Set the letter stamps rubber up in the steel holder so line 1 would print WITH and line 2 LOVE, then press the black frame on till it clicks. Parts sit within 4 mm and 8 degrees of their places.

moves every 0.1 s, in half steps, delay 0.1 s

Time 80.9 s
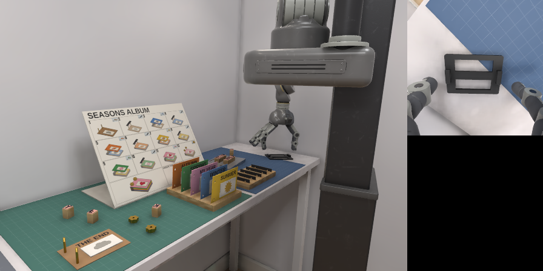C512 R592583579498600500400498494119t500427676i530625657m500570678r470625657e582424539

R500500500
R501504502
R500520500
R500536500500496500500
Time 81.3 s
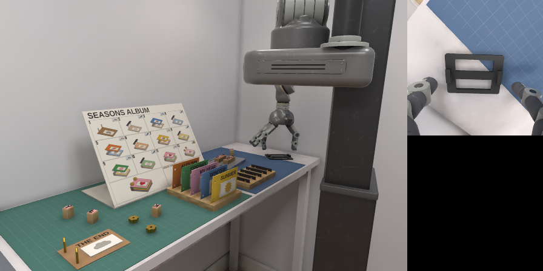C512 R592583579498600500400498494119t500427676i530625657m500570678r470625657e582424539

R502538499
R502528499
R499514498
hold
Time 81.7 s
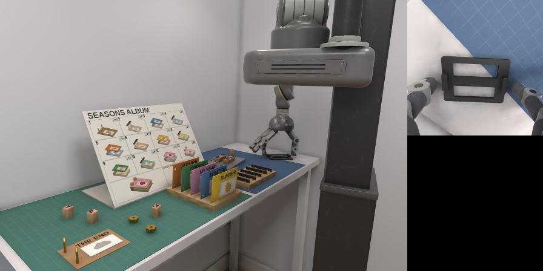C512 R592590579498600500400498492119t500427676i530625657m500570678r470625657e583430542

R500500500
hold
Rt500507500m500497500
R500502500t500513500m500489500
hold
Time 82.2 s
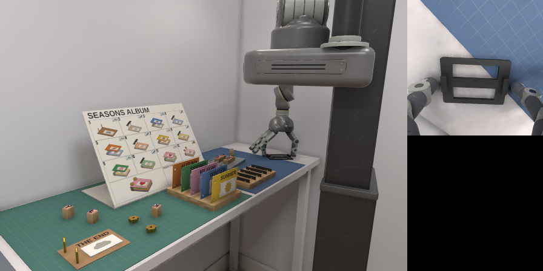C512 R592591579498600500400498492114t500431676i530625657m500569678r470625657e584431542

R500502500t500499500m500499500
Rt500501501i500497502m500493501r500496503
Rt500507501i500493506m500485501r500493506
Rt500511501i500493506m500483501r500493506
Rt500513500i500492506m500482499r500492506
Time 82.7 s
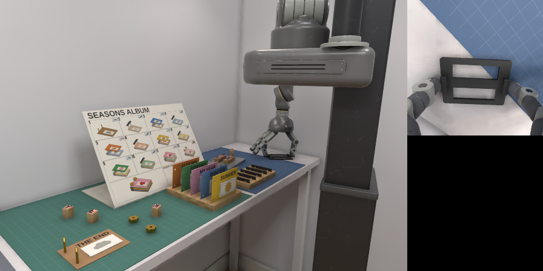C512 R592591579498600500400498492105t500434676i530620661m500563679r470620661e584431542

R502500499t500514500i500492506r500492506
R502498499i500492506m500482499r500492506
R500492500i500492505m500481500r500492505
R496472498500504500500i500492505r500492505
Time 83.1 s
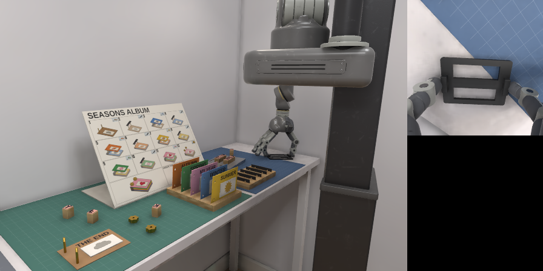C512 R592591579498600500400498492104t500435676i530611668m500563678r470611668e584431542

R486452493502512499500i500492505r500492505
R459438482500534497500i500492505r500492505
R429436465499560498500
R409448456499578498500
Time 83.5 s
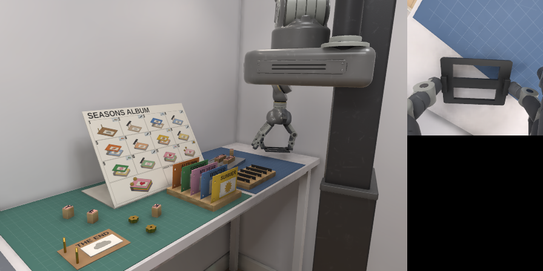C512 R586580576499600501401499512104t500435676i530601674m500563678r470601674e578422539

R400464451499586498500
R398476452499588498500
R401482452497588500500
R400490451497588500500
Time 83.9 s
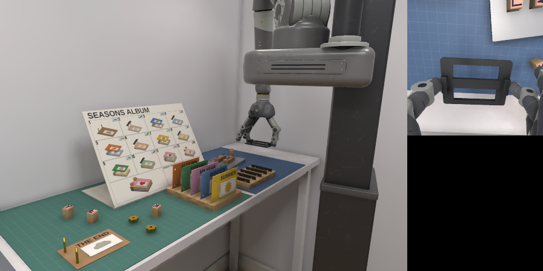C512 R567573566500600501423500564104t500436676i530599675m500563678r470599675e556411534

R402496454497588500500e387496466
R405504457498588501500
R404512460500588500500
R413526463502586499500
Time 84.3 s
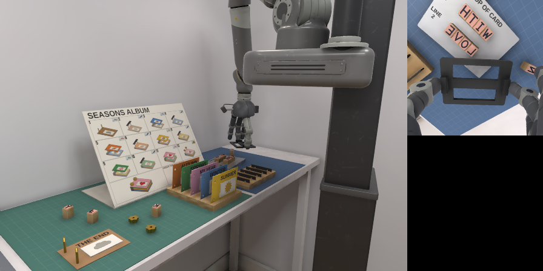C512 R543572555500600500491500600104t500436676i530599675m500563678r470599675e533409526

R419536468503580500500
R439538480503562500500
R463532489503542500500
R483518496503522500500
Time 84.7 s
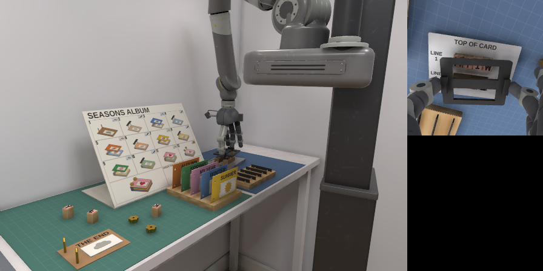C512 R527580549501600501545499589104t500436676i530599675m500563678r470599675e515416521

hold
hold
hold
R498506501499498498500
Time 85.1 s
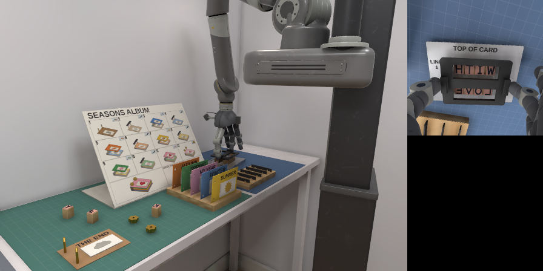C512 R526581548501600502550498587104t500436676i530599675m500563678r470599675e513418521

R497510500
R499510498499500498500
R502510499
R500512500
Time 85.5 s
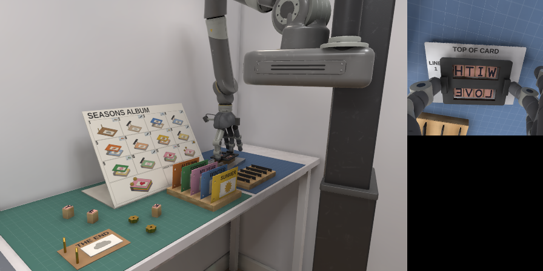C512 R526583548502600501550498587104t500436676i530599675m500563678r470599675e511420520

R497510500
hold
hold
R503500500
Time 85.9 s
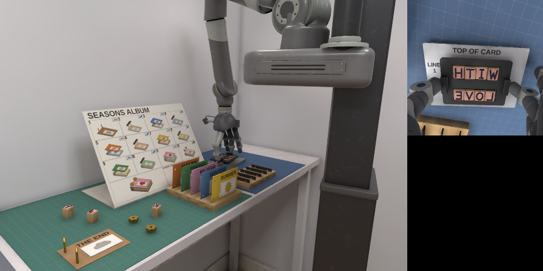C512 R525585548502600501550498587104t500436676i530599675m500563678r470599675e511421521

hold
Rt500509500m500485500
R500506500t500503500m500495500
R500510500t500499500m500501500
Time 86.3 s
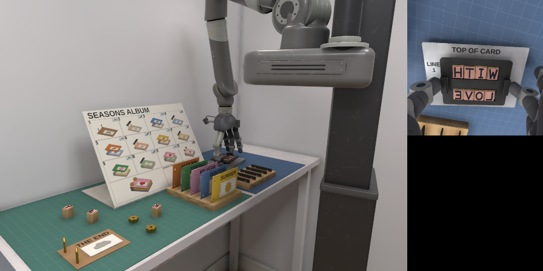C512 R526585548502600501550498587104t500436676i530599675m500563678r470599675e512421522

R500512500t500498500m500502500
R500510500t500497501m500503500
R499506498t500497501
hold
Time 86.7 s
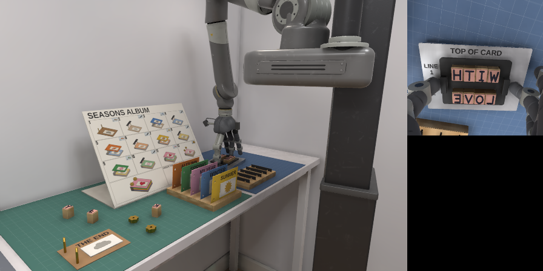C512 R526587548502600501550498587110t500433676i530599675m500566678r470599675e512423523

R499504498
Rt500498500
R500502500
R500498500
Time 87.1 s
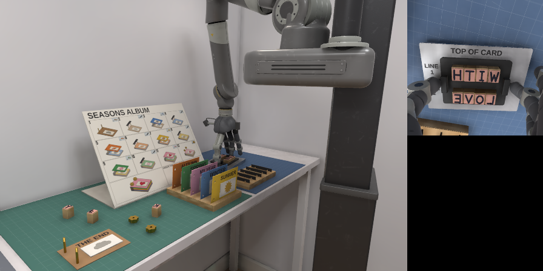C512 R526587548502600500550499587111t500432676i530599675m500567678r470599675e513423524

R499492498t500498500
R499484498t500497500i500506497m500504500r500506497
R500482500t500496500i500514491m500506500r500514491
R500484500i500513491r500514491
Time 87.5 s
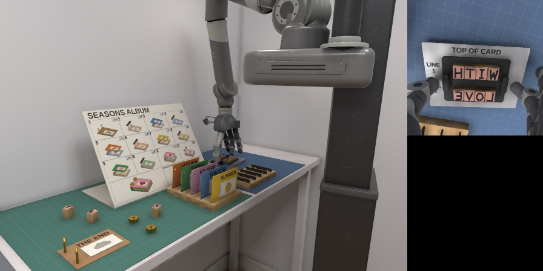C512 R526586548502600501550498587114t500430676i530600675m500568678r470600675e512422522

R500490503t500497499i500512492r500513491
Rt500497499i500514490r500513490
R500500500i500511491r500510492
Rr500507494
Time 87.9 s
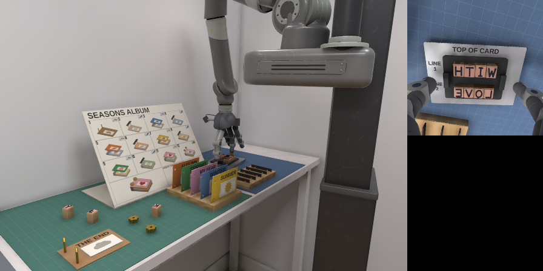C512 R526583548502600501550498587124t500425676i530620661m500573678r470619662e511420521

Rt500504500m500496500
Rt500512500m500488500
Rt500512500m500488500r500501499
Rm500488500
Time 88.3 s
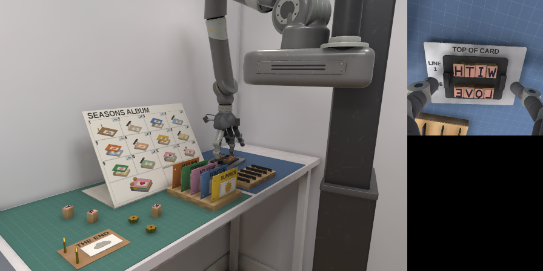C512 R526583548502600501550498587115t500429676i530621660m500568678r470624657e511420521

Rt500505500m500488500
Rt500504500m500495500
Rt500506500m500495500
Rt500509500m500496500
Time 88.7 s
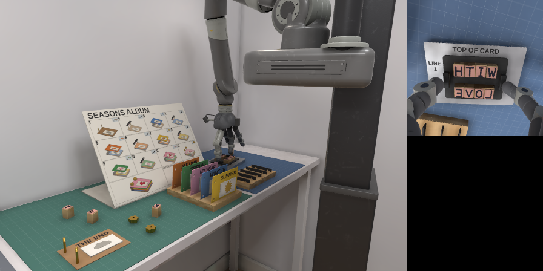C512 R526583548502600501550498587093t500438676i530621660m500554678r470625657e511420521

Rt500501500m500495500
Rt500511500i500501499m500478498r500495504
Rt500502500i500504496m500499500r500500499
Rt500504500i500504496r500501499
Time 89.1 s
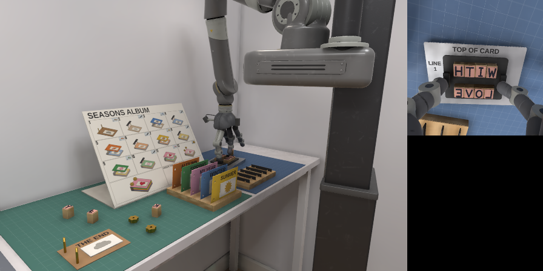C512 R526583548502600501550498587072t500446676i530620661m500541677r470622659e511420521

hold
Ri500503497
hold
R500502500i500503497
R501506502503500500500i500503497
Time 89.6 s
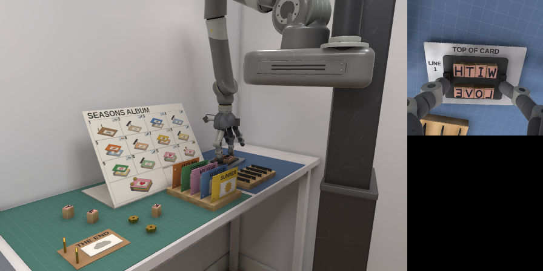C512 R526583548502600501550498587079t500447676i530619662m500549678r470625657e511420521

R501510502i500503497
R503514500501502502500i500507494e517508517
R502520499
R502526499t500501500i500508493m500501501
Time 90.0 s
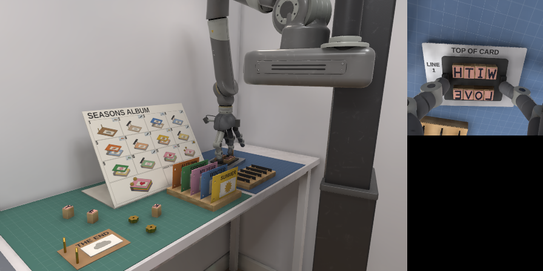C512 R526585549502600503550497587079t500447676i530618663m500549677r470625657e514420523

R502530499i500503497
R502534499
Rt500502501
R501532502m500501503
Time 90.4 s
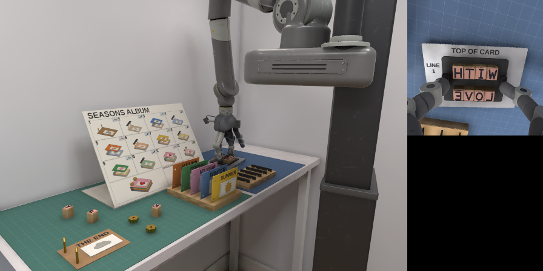C512 R526585548501600503550497587080t500447675i530625657m500550676r470625657e516420524

R501522502
R501510502t500502502m500501504
R501496502
R503482500
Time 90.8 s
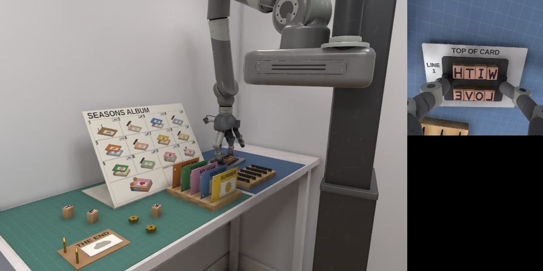C512 R526585548502600503550497587079t500447676i530625657m500549678r470625657e514420523

R503470500
R502466499t500499500m500499499
R500478500t500499499m500499498
hold
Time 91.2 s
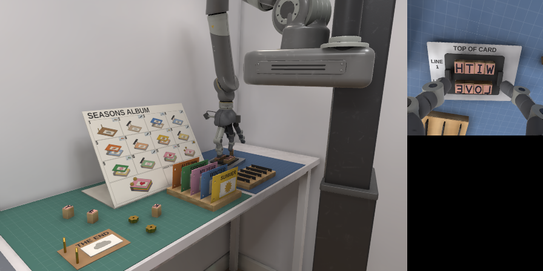C512 R526579548502600503550497586079t500449677i530625657m500551680r470625657e513416519

hold
R500500500
R499496498t500496500m500504500
R502476496t500487500m500512500
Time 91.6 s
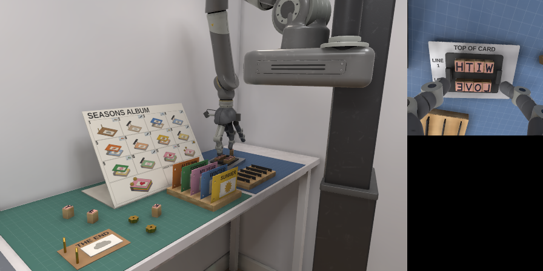C512 R526578548502600502550497586079t500448676i530625657m500550678r470625657e512415518

R506452492t500479500m500520500
R512422483t500473500m500525500
R517404473t500472500m500526500
R517420473t500481500m500521499
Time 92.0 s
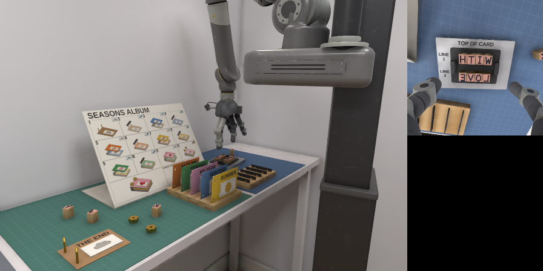C512 R527568547501600503550497586117t500429676i530625657m500570679r470625657e512406511

R512446480t500490500m500511499
R505474491t500494499
hold
hold
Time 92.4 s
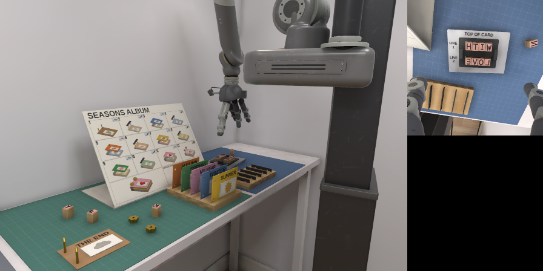C512 R530554542501600503550497586152t500410676i530625657m500590678r470625657e514396501

hold
hold
hold
hold
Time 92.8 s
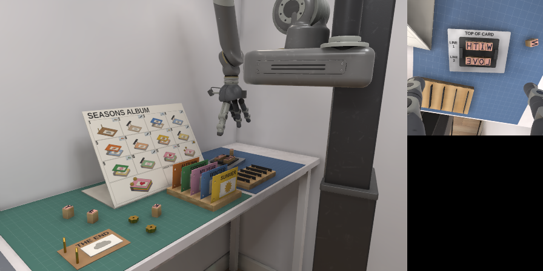C512 R530554542502600502550497586152t500407676i530625657m500590678r470625657e514396501

hold
hold
hold
hold
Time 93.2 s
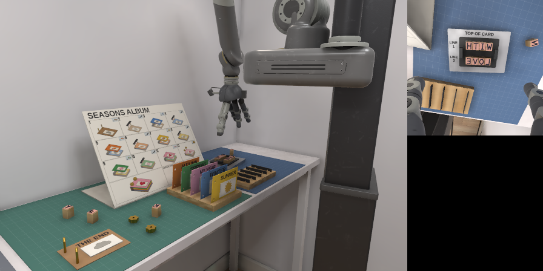C512 R530555542502600502550497586152t500407676i530625657m500590678r470625657e514396501

hold
hold
hold
hold
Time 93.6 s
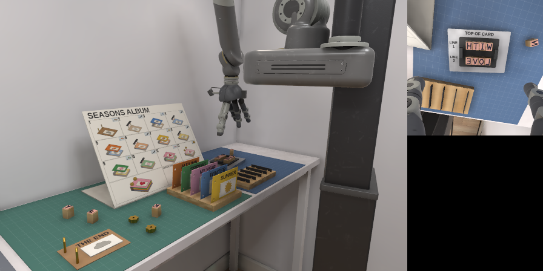C512 R530555542502600502550497586152t500407676i530625657m500590678r470625657e514396501

done
